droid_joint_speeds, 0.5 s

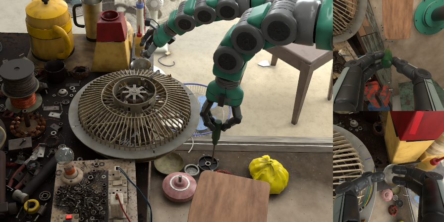R joints 10 24 -10 6 -1 13 87, 1002 -148 131, 67 2 -74, 21 -96 17, 12, tips 0 -15 130, 12 14 131, -12 14 131. L joints -9 7 12 19 -22 26 4, 607 271 271, 4 0 -100, -100 -3 -4, 11, tips 0 14 145, 12 -16 146, -12 -13 146. Camera 436 1195 1163, 24 -70 -67, -94 -35 3

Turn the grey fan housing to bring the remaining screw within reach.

[-0.32, -0.05, -0.07, -0.03, -0.67, 0.19, 1.69, 0.90, 0.000, 0.000, 0.000, 0.000, 0.000, 0.000, 0.000, 0.000, 0.000, 0.04, -0.01, 0.01, 0.01, -0.03, 0.00, -0.03, 1.00, 0.000, 0.013, 0.009, 0.000, -0.011, 0.005, 0.000, -0.010, 0.007]
